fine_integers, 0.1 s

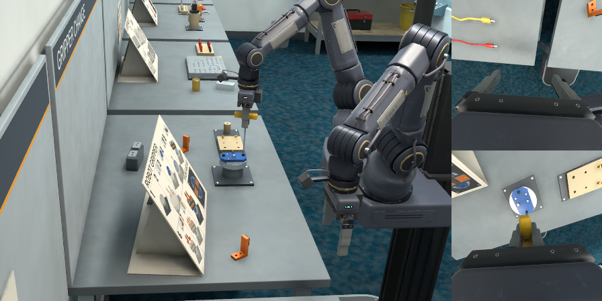R 431 -148 200, 0 0 -100, -28 -96 0, 17. L 321 502 207, 0 0 -100, 0 -100 0, 110. Base. Camera 714 1537 921, -12 -89 -43, -99 11 5
43073,-14823,20024,31091,-4493,14,1677,32110,50227,20666,-31414,-1,31,11000,0,0,0

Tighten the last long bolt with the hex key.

43094,-14798,19873,28747,-12633,4,31,32111,50221,20672,-31413,-1,52,11000,-6,-4,-1
